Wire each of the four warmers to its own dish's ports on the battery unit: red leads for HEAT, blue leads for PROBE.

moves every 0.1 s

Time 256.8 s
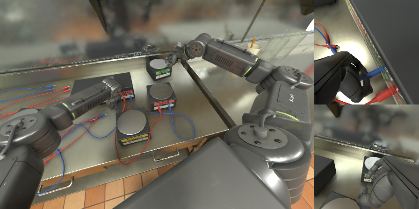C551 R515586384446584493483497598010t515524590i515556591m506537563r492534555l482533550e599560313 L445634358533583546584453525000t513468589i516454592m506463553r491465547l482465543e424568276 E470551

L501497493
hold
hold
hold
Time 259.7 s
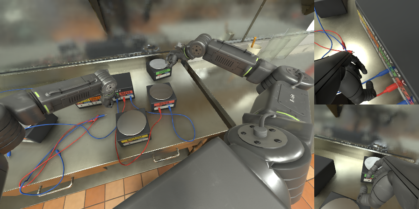C552 R516587383446584493483497598010t515524590i515556591m506537563r492534555l482533550e599560312 L445619350533583545585453525009t515476591i515445592m505464562r491466555l482467550e415553273 E470551

hold
hold
hold
L500499499
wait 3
E512497
E539492
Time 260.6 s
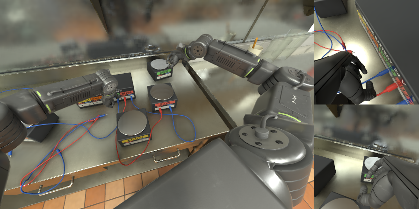C551 R519587383446584494485497599010t515524590i515556591m506537563r492534555l482533550e601560310 L448619352534583545585453523009t515476591i515445592m505464562r491466555l482467550e416553275 E471551

E572485
E596481
E601480
E583483
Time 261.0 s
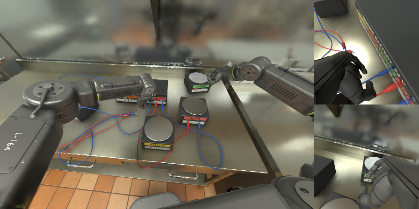C547 R575588364448584514522497597010t515524590i515556591m506537563r492534555l482533550e624561266 L497620362548583529588453490009t515476591i515445592m505464562r491466555l482467550e439555302 E493547

E551489
hold
hold
hold
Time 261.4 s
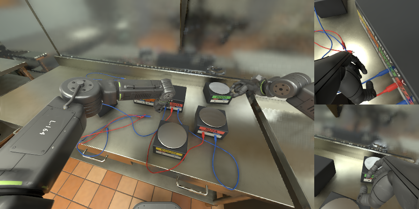C545 R591589354450584521535497594010t515524590i515556591m506537563r492534555l482533550e628562250 L514621361551583523586453479009t515476591i515445592m505464562r491466555l482467550e449555309 E500545

hold
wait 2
Re499501503 L497483498e500484500
L492467499500500501500e498465498
L475453499500501503500e488447495
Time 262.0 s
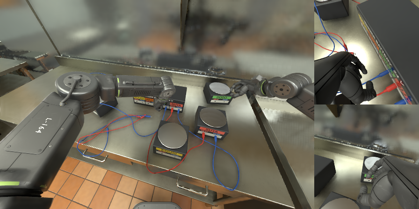C545 R591589354450584521535498594010t515524590i515556591m506537563r492534555l482533550e628562250 L513616361551583523586453479009t515476591i515445592m505464562r491466555l482467550e448551309 E500545

L455450499499501505500e474445491
L436456499498501507500e465446487
L424467499497500509500e463450483
L417479500497500510500e461460481
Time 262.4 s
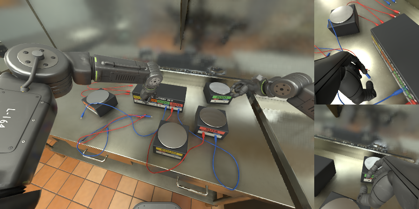C545 R591589354450584521535497594010t515524590i515556591m506537563r492534555l482533550e628562250 L494603361545587521589460478009t515476591i515445592m505464562r491466555l482467550e439534306 E500545

L414488500497500510500e458474482
L413494499497500510500e455486482
L413497499498500511500e455493482
L412499499498500511500e457496481
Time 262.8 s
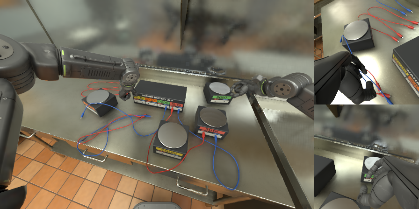C545 R591589354450584521535497594010t515524590i515556591m506537563r492534555l482533550e628562250 L470601362536591519592468479009t515476591i515445592m505464562r491466555l482467550e424526300 E500545

L412500499498500511500e458499480
L412500499498501511500e459503480
L413500498498501511500e460507479
L413500498498500511500e463508479
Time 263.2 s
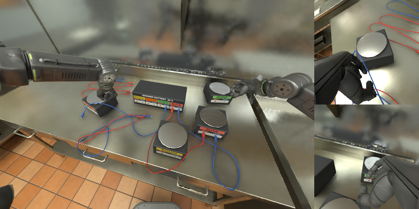C545 R592589354450584521535497594010t515524590i515556591m506537563r492534555l482533550e628562250 L440601362525595517595479479009t515476591i515445592m505464562r491466555l482467550e411526293 E500545

L413500499498500511500e467508479
L413502499498500511500e471509481
L413505499498500511500
L415514499499500511500e473521484
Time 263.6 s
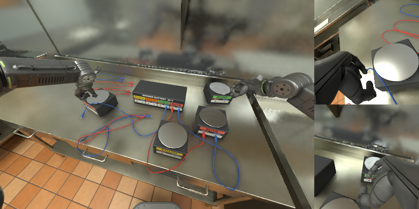C545 R592589354450584521535497594010t515524590i515556591m506537563r492534555l482533550e628562250 L412602363514598515597490479009t515476591i515445592m505464562r491466555l482467550e400529287 E500545

L419524499499500510500e474532487
L430541499499501509500e478543492
L443554498499500507500e484549497
L462563498500500505500e493548504
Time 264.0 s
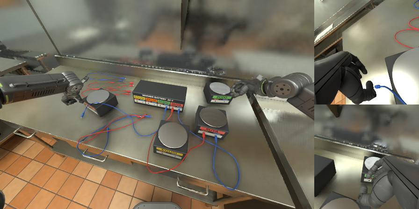C545 R592589354450584521535497594010t515524590i515556591m506537563r492534555l482533550e629562251 L391614363506599513598497478009t515476591i515445592m505464562r491466555l482467550e393540283 E500545

L479563498e499545507
L491556498501500502500
L498544498
L500528498
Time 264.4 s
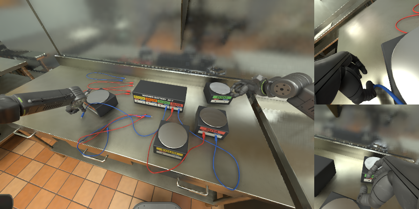C545 R592589354450584521535497594010t515524590i515556591m506537563r492534555l482533550e629562250 L387631363503599513598499478009t515476591i515445592m505464562r491466555l482467550e393552285 E500545

hold
hold
hold
hold
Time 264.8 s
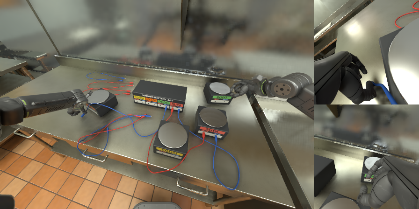C545 R592589354450584521535497594010t515524590i515556591m506537563r492534555l482533550e629562250 L387634363503599514598500478009t515476591i515445592m505464562r491466555l482467550e394554286 E500545

L500500499
hold
L500500499
L501500499
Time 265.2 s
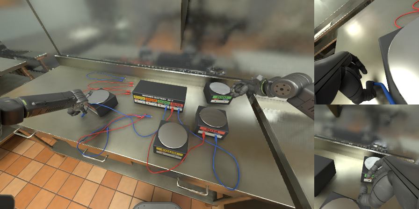C545 R592589354450584521535497594010t515524590i515556591m506537563r492534555l482533550e628562250 L387634363503599514598500478009t515476591i515445592m505464562r491466555l482467550e394555286 E500545

hold
L500500499
hold
hold
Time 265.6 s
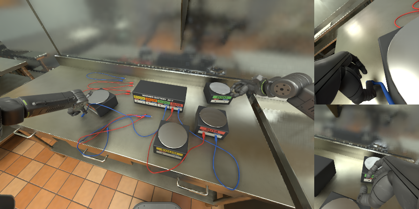C545 R592589354450584521535497594010t515524590i515556591m506537563r492534555l482533550e628562250 L388634363503599514598500478009t515476591i515445592m505464562r491466555l482467550e394555286 E500545

L500506499
L500512499
L500518499
L500520499e505517505
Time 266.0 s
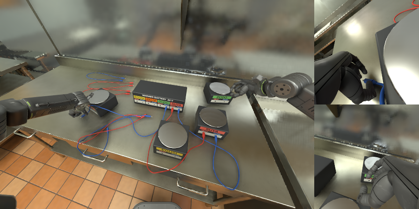C545 R592589354450584521535497594010t515524590i515556591m506537563r492534555l482533550e628562250 L388638363503599514598500478009t515476591i515445592m505464562r491466555l482467550e394556287 E500545

L500518499e503519502
L500515499
L500510498
hold
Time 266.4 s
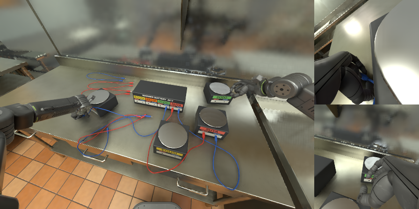C545 R592589354450584521535497594010t515524590i515556591m506537563r492534555l482533550e628562250 L388642363503599514598500478009t515476590i515445591m505464562r491466555l482467550e395561287 E500545

Li500499500
Lt499501500i499499500m501500500
hold
L499502499
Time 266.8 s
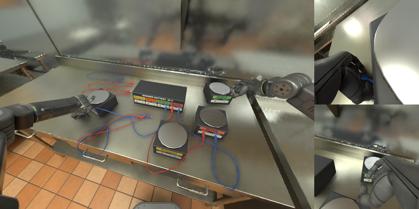C545 R592589354450584521535497594010t515524590i515556591m506537563r492534555l482533550e628562251 L388642363503599514598500478009t515476590i515445591m506464562r491466555l482467550e395561287 E500545

hold
Lt500497499i500503499r500500499l500500499
Lt501494498i501506498m500500497r500500497l500500498
Lt501493498i501507498l501500498
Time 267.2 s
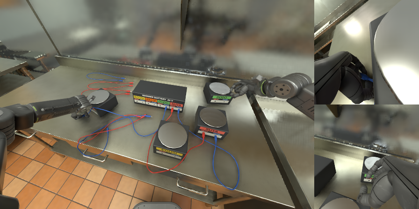C545 R592589354450584521535497594010t515524590i515556591m506537563r492534555l482533550e628562251 L388643363503599514598500478005t515473589i515448590m506463560r491466553l482467549e395561287 E500545

Lt501493498l501500498
L497497497i501504499m500500497r500500498l501500498
L494492494t500495499r500500498
L487489488t500497499r500500498l500500498
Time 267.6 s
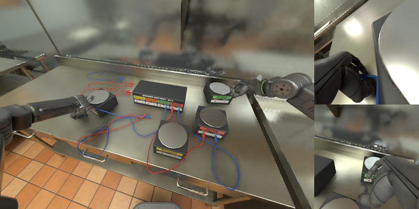C545 R592589354450584521535497594010t515524590i515556591m506537563r492534555l482533550e628562250 L387642362503599514598500478000t515469588i516452589m506463556r492466551l483467547e394561286 E500545

L480488483t500498500i500502500m500500498r500500498l500500498
L475492479t500498500i500502500m500500498r500500498
L473496478t500500501i500500501r500499498l500500498
L475502480t500499501i500500501m500499499l500499499
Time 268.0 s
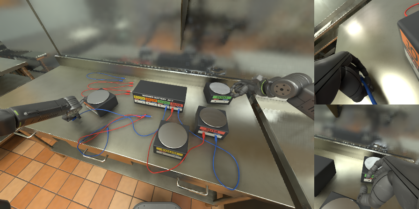C545 R592589354450584521535497594010t515524590i515556591m506537563r492534555l482533550e629562250 L379639357503599514598500478000t515467589i516453590m506463554r492466549l482467545e389559280 E500545

L479506483t500499500i500501500
L485509487t499501502i499499502m499500508r500501506l500501505
L491507491t499497502i500503502r500501507l500501506
hold
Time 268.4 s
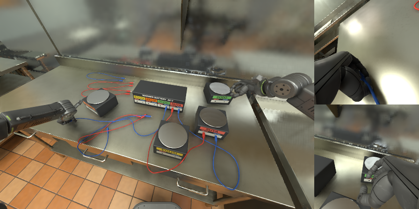C545 R592589354450584521535497594010t515524590i515556591m506537563r492534555l482533550e629562251 L375642353503599514598500478000t515468590i515453592m505464559r492466553l482467548e386560276 E500545

Lt500496500i501505500
Lt500494499i501506498
L500500499
Lt500494499i500505498
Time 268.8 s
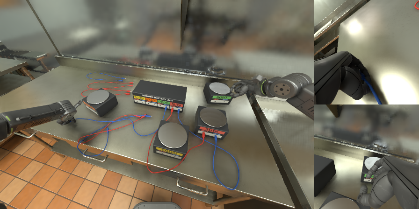C545 R592589354450584521535497594010t515524590i515556591m506537563r492534555l482533550e628562251 L374642353503599514598500478000t514465592i516456593m505463561r492466555l482467550e386560276 E500545

Lt500497498i500502499
Li500502498
Lt500505501i500495500
Lt499518502i498482501
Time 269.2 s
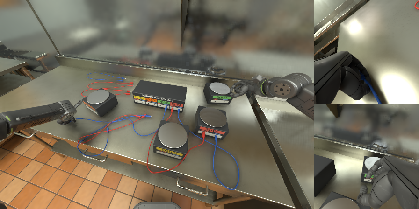C545 R592589354450584521535497594010t515524590i515556591m506537563r492534555l482533550e628562251 L374642353503599514598500478000t514467592i516454593m505463561r492466555l482467550e386560276 E500545

Lt498525501i497474501
L500500499t498525500i497476500
Lt499521499
Lt499515498i499495499
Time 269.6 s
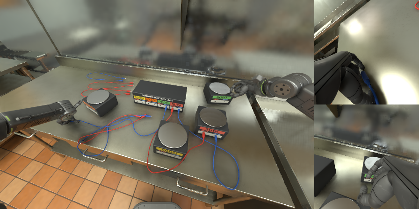C545 R592589354450584521535497594010t515524590i515556591m506537563r492534555l482533550e628562251 L374641353503599514598500478035t513493592i513428593m505463562r492466555l482467550e386560276 E500545

Lt500510498
Lt501506499
Lt501502499i500501500
L500500499t502500499
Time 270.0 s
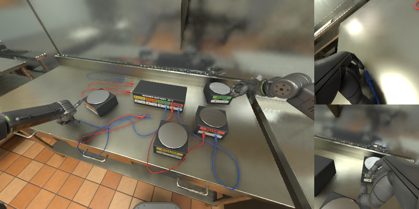C545 R592589354450584521535497594010t515524590i515556591m506537563r492534555l482533550e629562251 L374642353504599514598499478041t513500591i512428593m505463562r492466555l482467550e386560276 E500545

Lt502498500
L500499499t502497500
Lt502496500i501501501
L500498499t501496500
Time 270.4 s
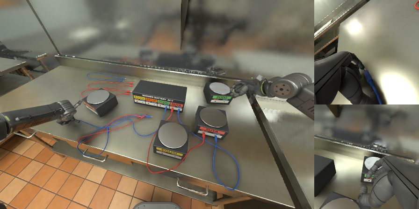C545 R592589354450584521535497594010t515524590i515556591m506537563r492534555l482533550e629562251 L374641353503599514598500478037t515496592i513429593m505463562r492466555l482467550e386560276 E500545

Lt500496500
L500498499t499497501
L500497499t498498501
L500496499
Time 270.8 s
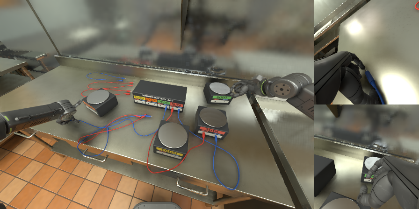C545 R592589354450584521535497594010t515524590i515556591m506537563r492534555l482533550e629562250 L374641353503599514598500478034t514493592i513429594m505463562r492466555l482467550e386560276 E500545

L500494499
L500490499t499500500
L500485499
L500479499
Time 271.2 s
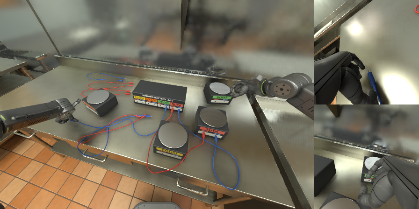C545 R592589354450584521535497594010t515524590i515556591m506537563r492534555l482533550e629562250 L374638353503599514598500478034t513492593i513429594m505463562r492466555l482467550e385559275 E500545

L500473499
L500469499
L500470499
L500474499
